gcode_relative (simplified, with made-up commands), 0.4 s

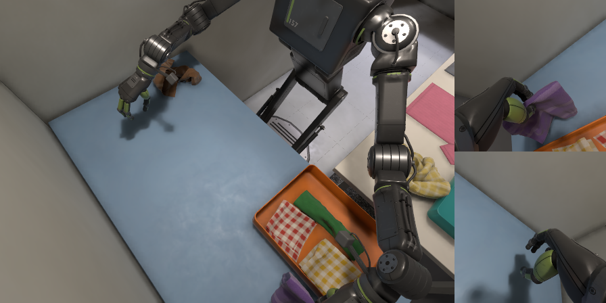R 618 -218 127, 15 0 -99, 99 1 15, 40, tips 15 19 124, 24 74 125, 6 74 126, -10 41 66, -22 39 59. L 600 543 163, 8 0 -100, -100 0 -8, 0, tips 16 -44 122, 23 -58 124, 6 -59 125, -10 -43 56, -22 -42 51. Base. Camera 749 347 830, -34 -32 -88, -76 65 5

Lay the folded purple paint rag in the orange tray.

T1 G91 G1 X0.0 Y0.0 Z0.0 A0.0 B0.0 C0.0 S39.8
T2 G91 G1 X-30.6 Y-0.8 Z-11.6 A0.2 B-1.2 C0.0 S0.0
